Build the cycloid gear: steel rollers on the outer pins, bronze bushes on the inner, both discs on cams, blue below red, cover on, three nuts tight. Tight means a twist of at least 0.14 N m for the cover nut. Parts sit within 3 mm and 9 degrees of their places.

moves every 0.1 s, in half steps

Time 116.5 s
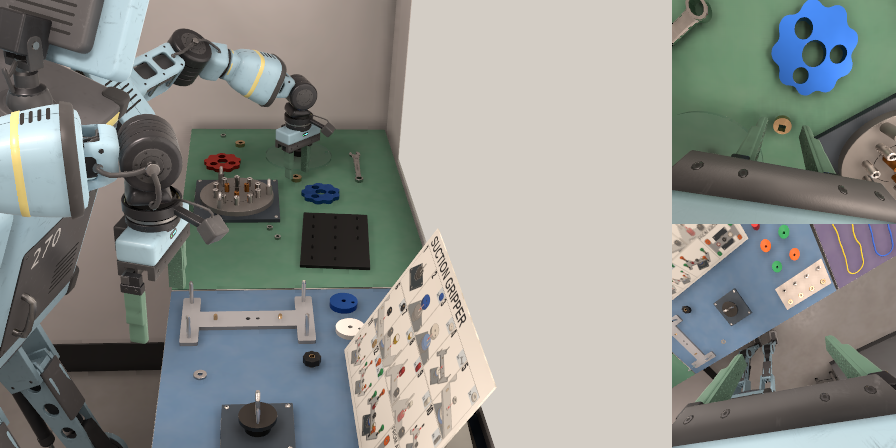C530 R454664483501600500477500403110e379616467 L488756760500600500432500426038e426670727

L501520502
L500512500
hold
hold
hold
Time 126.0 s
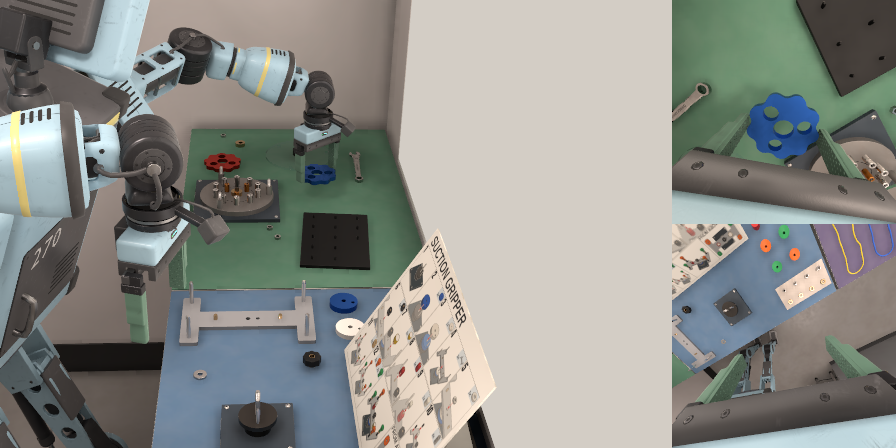C530 R454664483501600500477500403110e379616467 L499743740501600500430500429092e427669726

L437436484500478500500
L421458478500472500500
L413474476499470503500e411584513
L408488476499468503500e418574503
L405496476499466503500e416568495
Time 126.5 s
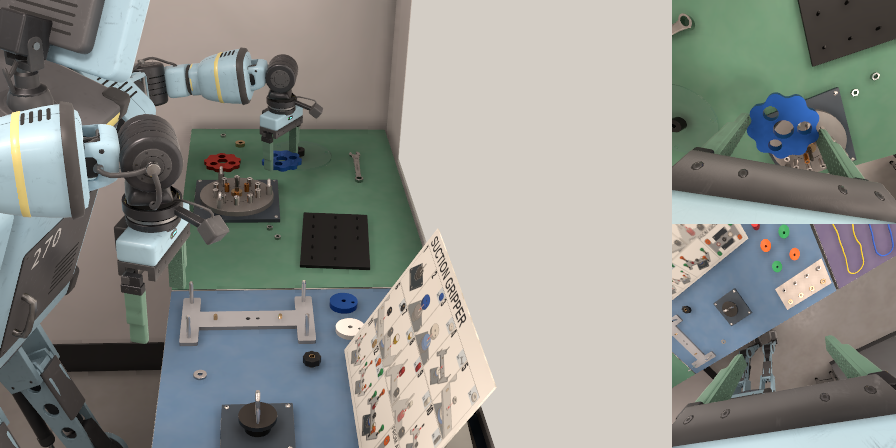C530 R454664483501600500477500403110e379617467 L476734734501600500452501413092e402689732

L404498474500466500500e415558491
L406502473498468501500e414530492
L414512477498470501500e416508493
L428522480499476503500e426494493
L454540487499486503500e447488496
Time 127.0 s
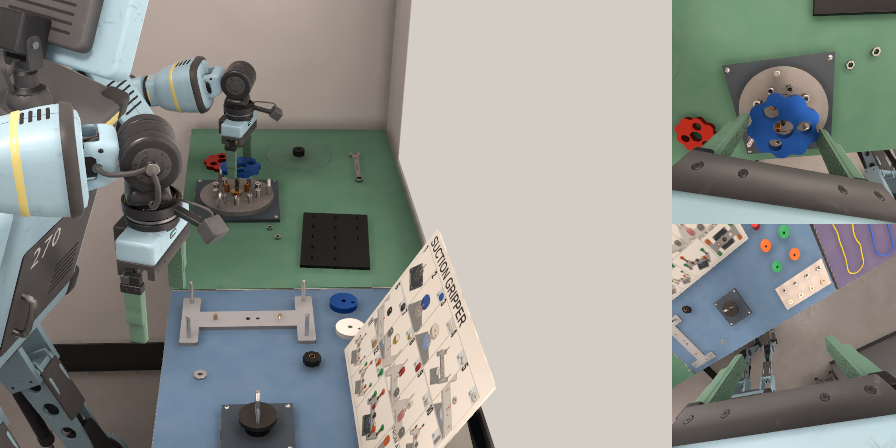C530 R454664483501600500477500403110e379616467 L454738728500600500476501403092e379696729

L481548496498494501500e473490499
L494546499
L500534500
L499518498
hold
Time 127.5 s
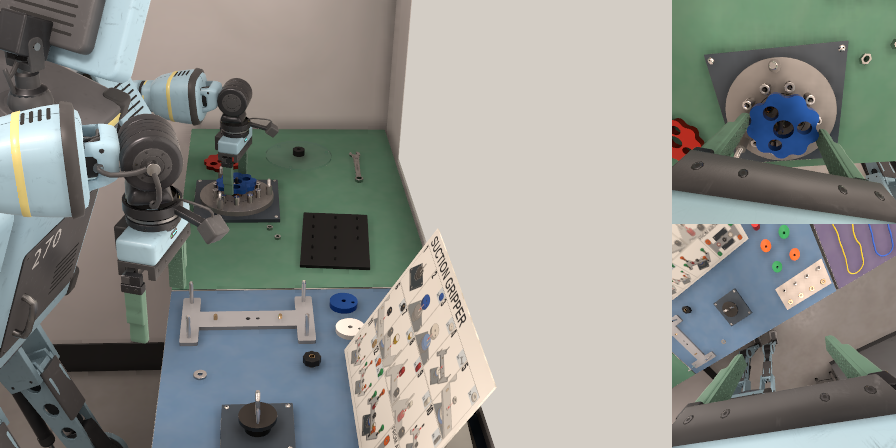C530 R454664483501600500477500403110e379617467 L453747728500600500478500402092e375696729

L500500500
hold
hold
L500500500
L500502500
L501506502
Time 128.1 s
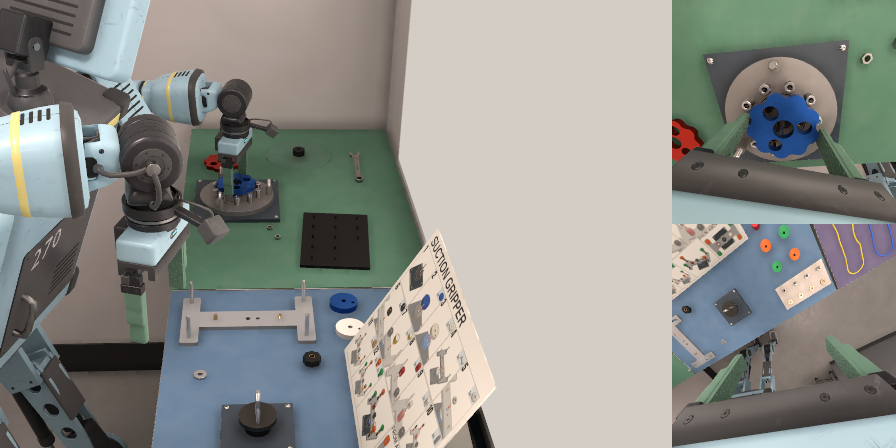C530 R454664483501600500477500403110e379617467 L453748728500600500478500402092e375696729

L501510502
L500512500
L497512499
L497512499
L500512500
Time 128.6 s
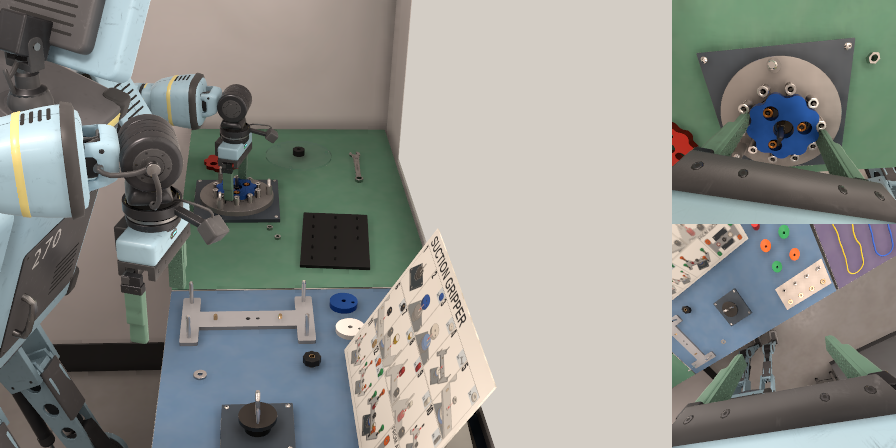C530 R454664483501600500477500403110e379617467 L453751728500600500478500402092e375696729

L500508500
L500506500500500500500
hold
hold
L500498500
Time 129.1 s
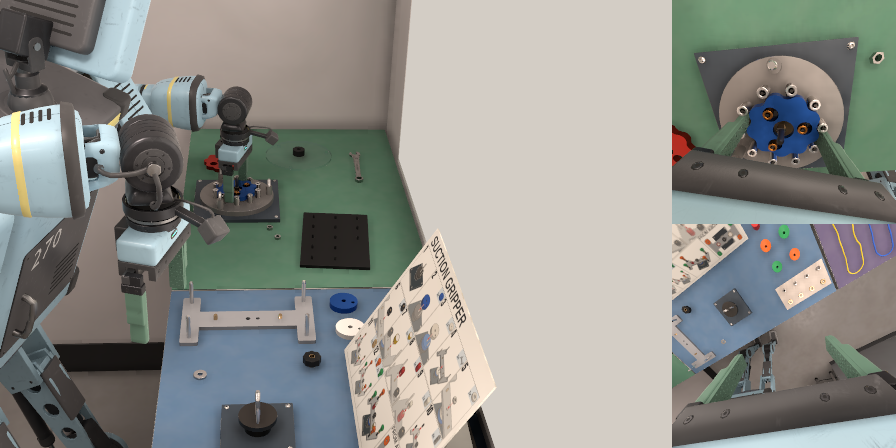C530 R454664483501600500477500403110e379617467 L453752728500600500478500402092e375697729

L500496500500500500514
L500498500500500500505
hold
hold
hold
hold
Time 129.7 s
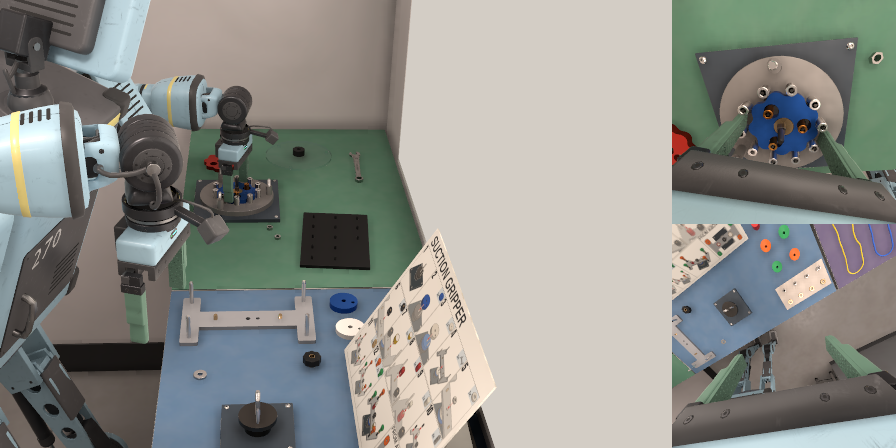C530 R454664483501600500477500403110e379617467 L453752728500600500478500402097e375697729

L499484498
L499468498
L500456500
L500448500
L500456500
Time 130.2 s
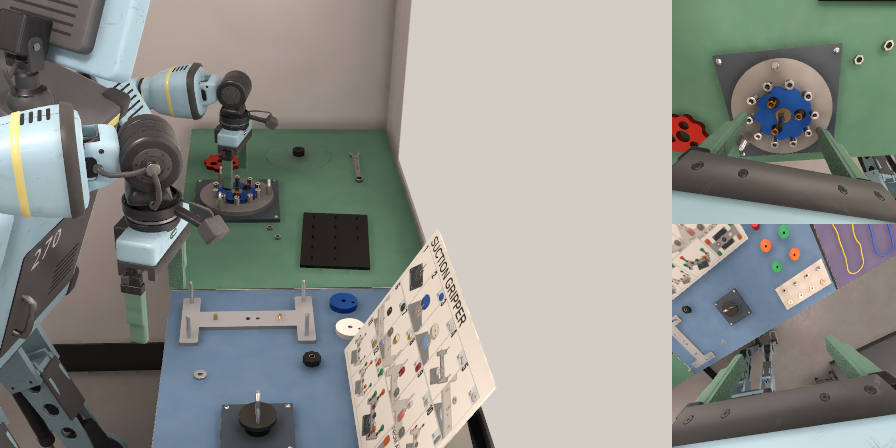C530 R454664483501600500477500403110e379617467 L452743728500600500478500402097e376696729

L500470500
L500486500
hold
hold
B499502500
B496505500
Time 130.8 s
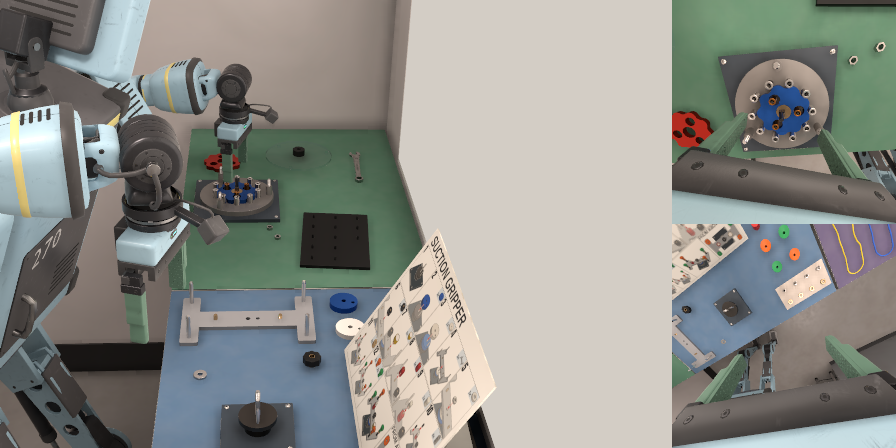C530 R454665483501600500477500403110e379617468 L452739728500600500478500402097e376695729

L501500502 B493510500
B489516500
B486521500
B483524500
B480528499
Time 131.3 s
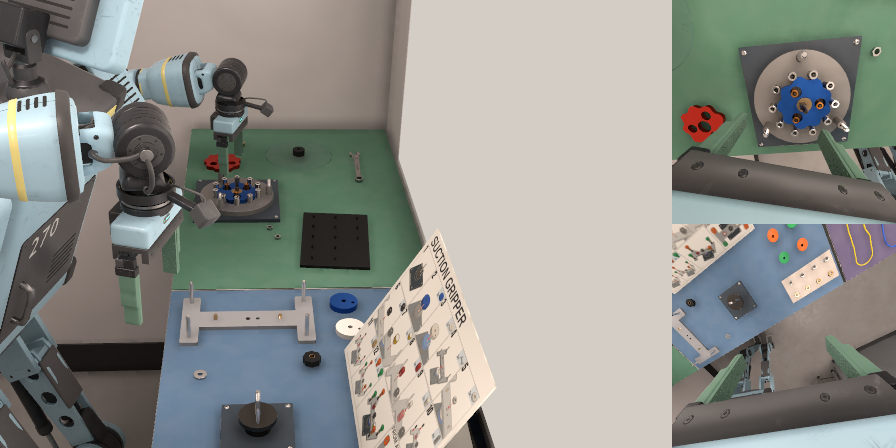C530 R450665492501600500477500403110e374617478 L449739737500600500478500402097e372695740

B478531499
B476534499
B475535500
B475536500
B475536500
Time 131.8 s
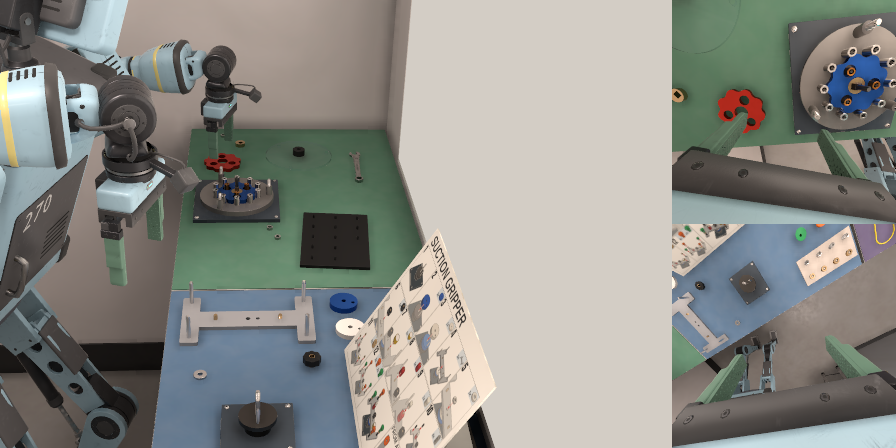C530 R442664513501600500477500403110e365617499 L441739758500600500478500402097e364695761

B476535499
B477532499
B479530499
B481527500
B484524500
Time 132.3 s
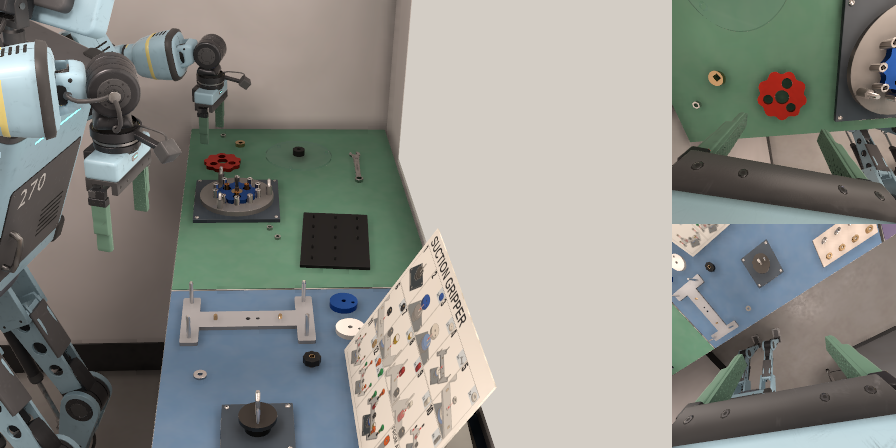C530 R433664533501600500477500403110e357617519 L433739778500600500478500403097e356695781

B487519500
B490514500
B493509500
hold
hold
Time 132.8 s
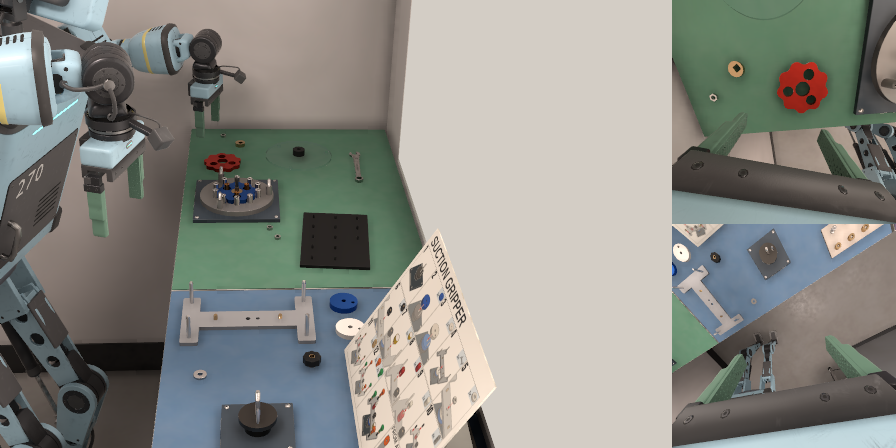C530 R429664543501600500477500403110e354617527 L429739788500600500478500403097e353695789

hold
hold
hold
hold
hold
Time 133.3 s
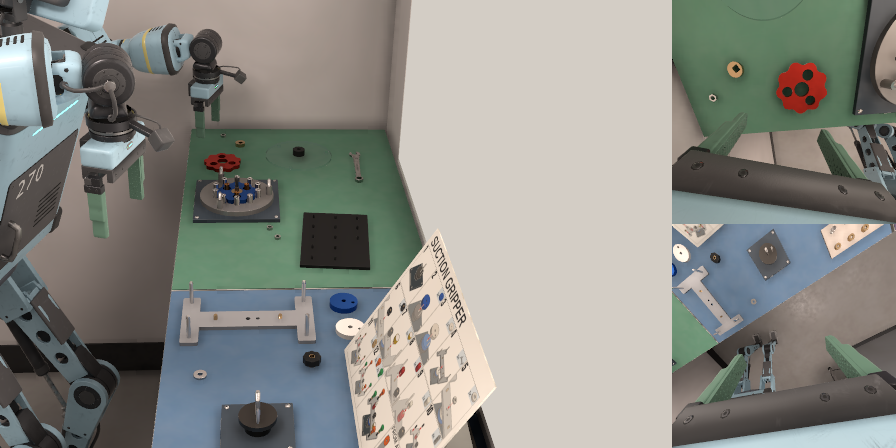C530 R429664542501600500477500403110e354617527 L429739787500600500478500403097e353695788

hold
E498500
E483504
E457512
E432520
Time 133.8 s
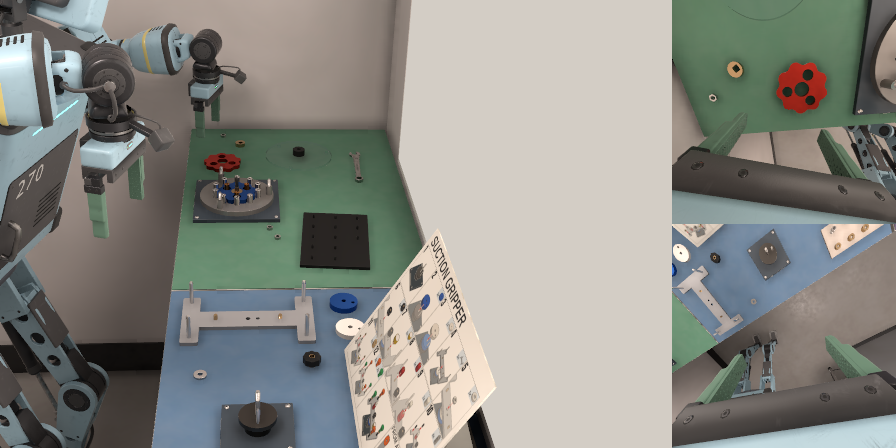C530 R429664542501600500477500403110e354617527 L429739787500600500478500403097e353695789

E422524
E435520
hold
hold
hold
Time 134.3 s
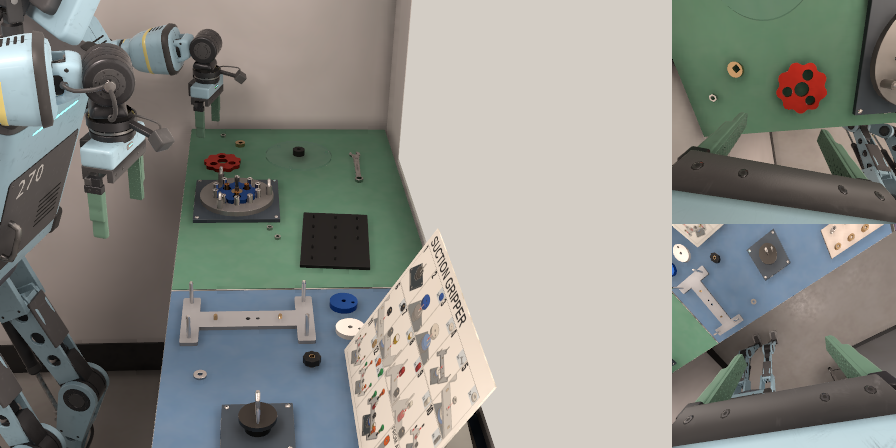C530 R429664542501600500477500403110e354617527 L429739787500600500478500403097e353695789

hold
hold
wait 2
L513510516500500500460
L529520535
L546530552
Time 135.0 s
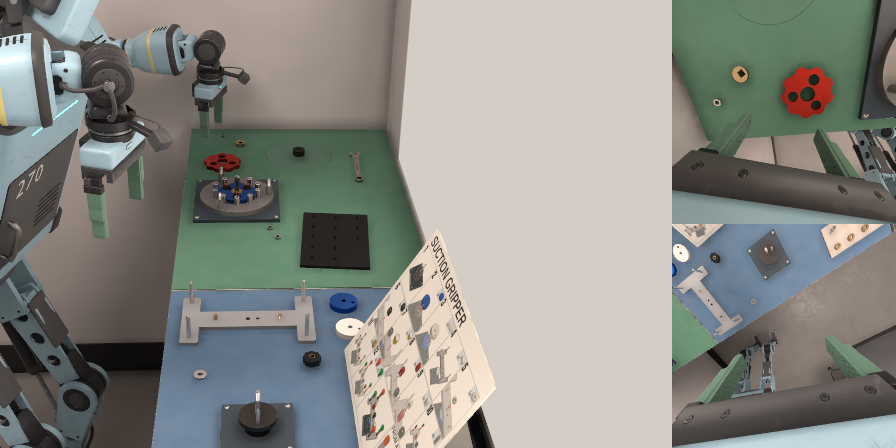C530 R429664542501600500477500403110e354617527 L432741791500600500478500403079e356695789

L555538564500502500500
L558540568
L554538563
L538538544503500500500
L520534524
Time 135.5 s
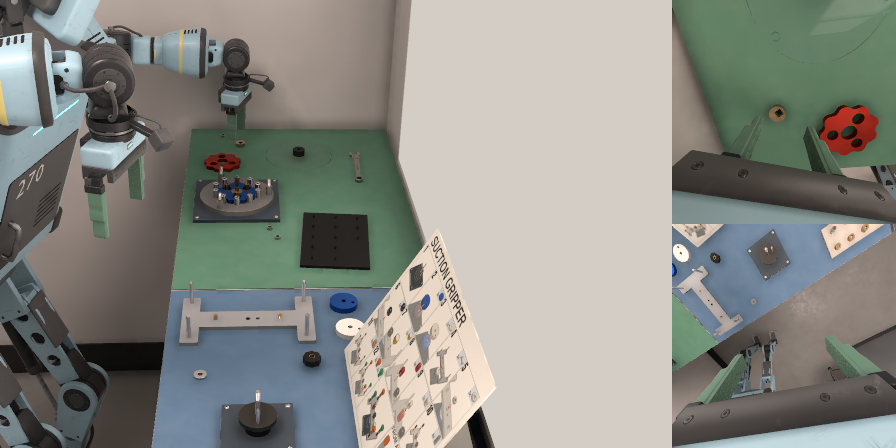C530 R429664542501600500477500403110e354617527 L445750806500600499477499403057e371690791

L507520510
hold
hold
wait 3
L501500498
L502502497
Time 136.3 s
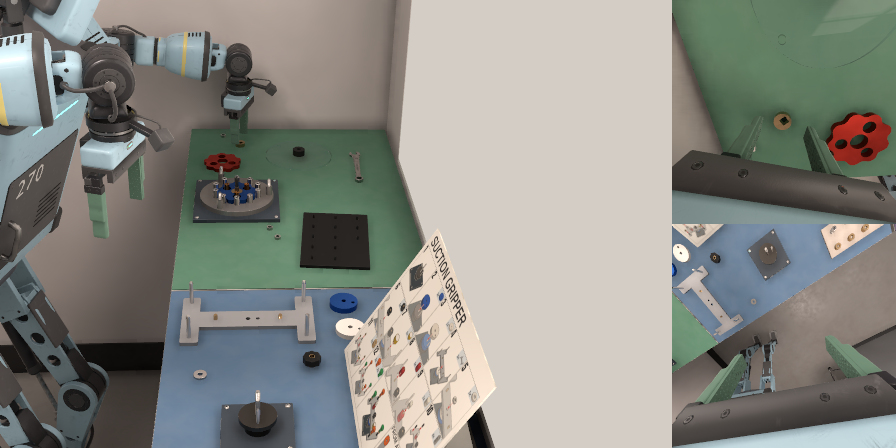C530 R429664542501600500477500403110e354617527 L447754808500600500477500403057e372690791

hold
hold
L500498500
L500500500500496500478
L496508502500466500500e497498500
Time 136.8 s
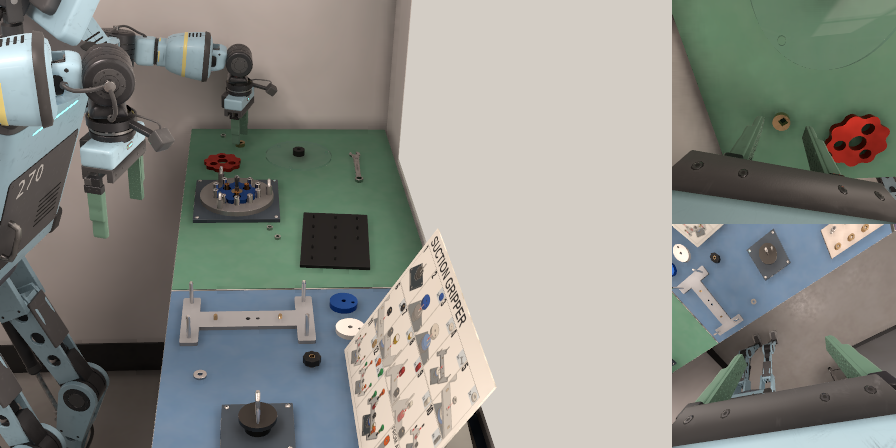C530 R429664542501600500477500403110e354617527 L447754808500600500482500402047e372690791

L495516504498438499500e497498500
L498522503498452499500e498502499
L499522502500480500500
L499514502
L500504500501500498464
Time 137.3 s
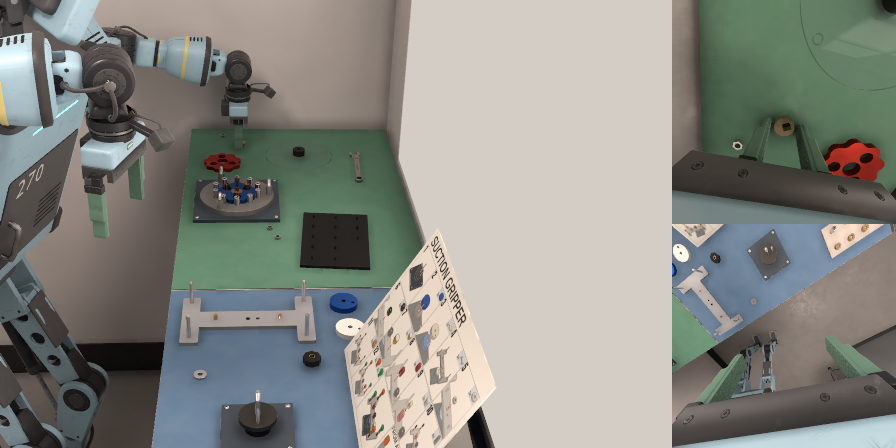C530 R429664542501600500477500403110e354617527 L447759808500600500510500401035e373690791

hold
hold
hold
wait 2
L500476500
L501450496
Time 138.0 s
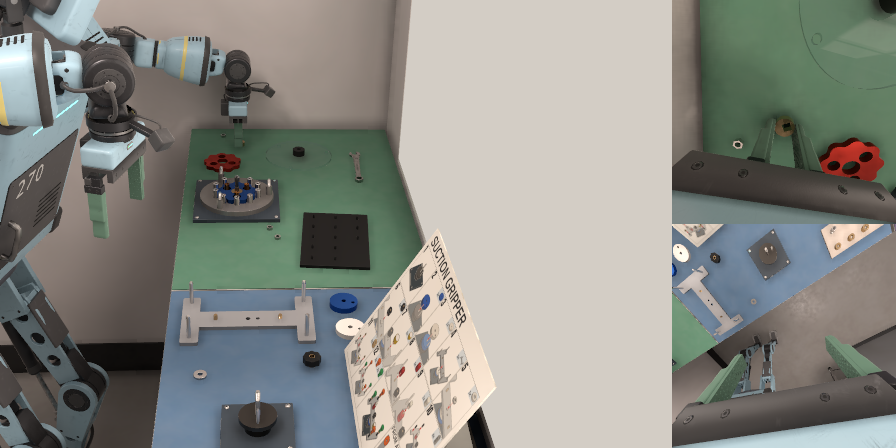C530 R429664542501600500477500403110e354617527 L447757808500600500510500400024e372690791

L502428484500502500500
L502414472499506502500
L504418449499510502500
L508434427499514502500
L508456413500518500500
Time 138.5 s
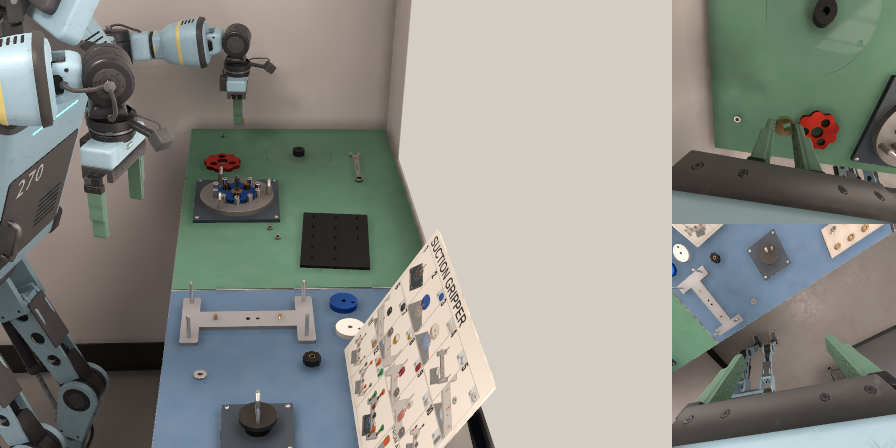C530 R429664542501600500477500403110e354617527 L447737797500600500503500400024e371690791

L509474401500520500500e510486503
L508490395499520502500
L506498394497520500500
L508502395497520500500
L509502394497520500500
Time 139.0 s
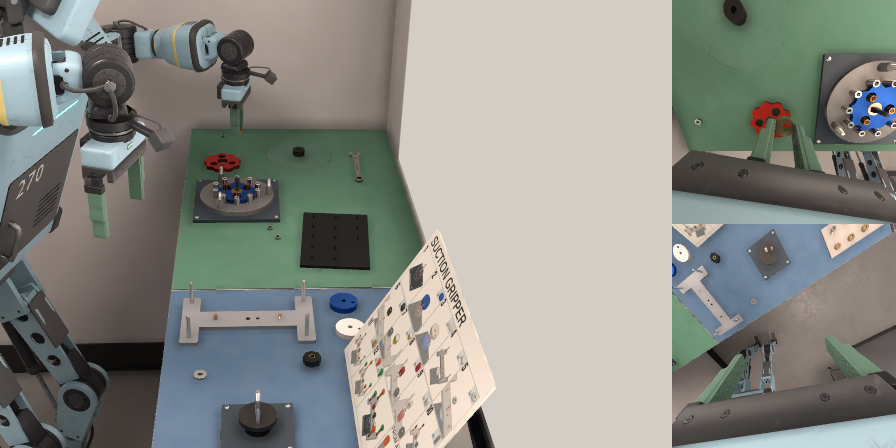C530 R429664542501600500477500403110e354617527 L449733773500600500486501401024e376686792

L509500394498520499500
L508500395498520499500
L507502397499520502500
L507504397499520502500
L505516406497518500500
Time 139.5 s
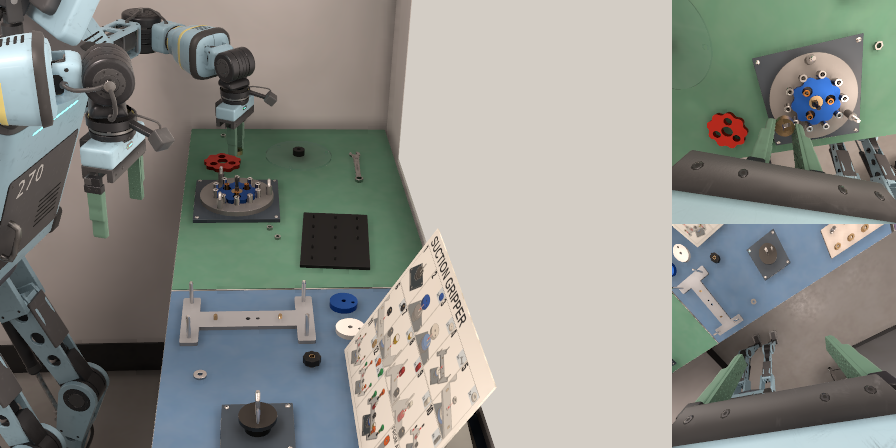C530 R429664542501600500477500403110e354617527 L451733741500600501465501406024e392675790

L505528420497516500500
L503536451
L502536480498504499500
L500524497
hold
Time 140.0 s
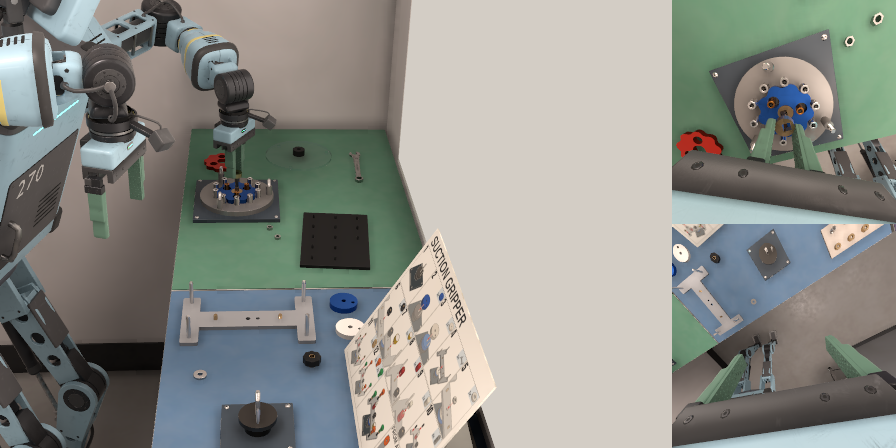C530 R429664542501600500477500403110e354617527 L452741730500600500458500409024e402669786

L500500500
hold
hold
hold
L500506503
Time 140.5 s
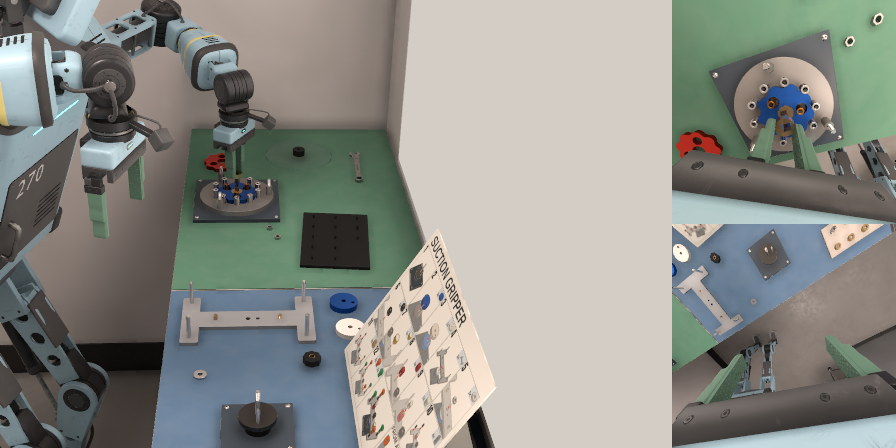C530 R429664542501600500477500403110e354617527 L452741730500600500458500409024e402669786

L501512506
L499520504
L499524502
L500526500
L500524500e505506496
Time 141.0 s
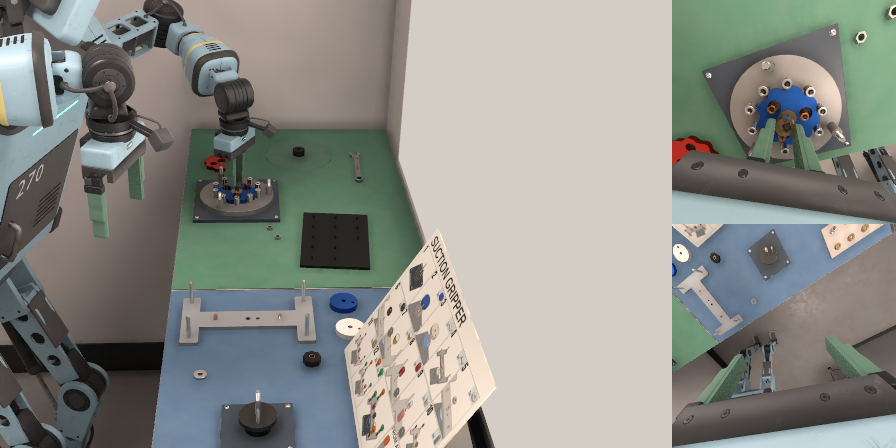C530 R429664542501600500477500403110e354617527 L452747731500600500458500409024e403670786

L500524500e504508498
L499520502
L500512500
hold
hold
hold
